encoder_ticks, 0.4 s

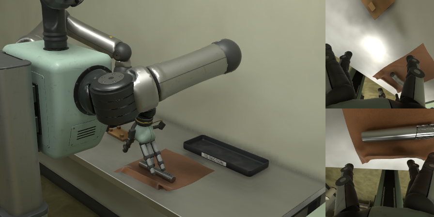R joints 103 14 -112 124 -57 -2 -73, 359 18 73, -1 18 -98, 0 -98 -18, 126, tips 0 -75 145, 23 102 129, 0 73 147, -23 102 130. L joints 113 44 -123 118 -67 6 -64, 468 229 95, 1 -1 -100, 71 -70 1, 126, tips 0 75 145, 23 -102 129, 0 -74 146, -23 -103 129. Torso joints 728. Base. Camera -534 -1041 759, 65 68 -34, 73 -69 1
3221,2211,770,3457,1396,2023,1217,126,0,-75,145,23,102,129,0,73,147,-23,102,130,3330,2544,643,3387,1289,2114,1323,126,0,75,145,23,-102,129,0,-74,146,-23,-103,129,728,0,0,2048

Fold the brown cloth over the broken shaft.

3225,2211,767,3461,1390,2020,1220,104,0,-61,145,23,103,129,0,59,147,-23,103,129,3334,2519,636,3406,1303,2106,1317,104,0,61,145,23,-102,129,0,-59,147,-23,-102,129,728,0,0,2048
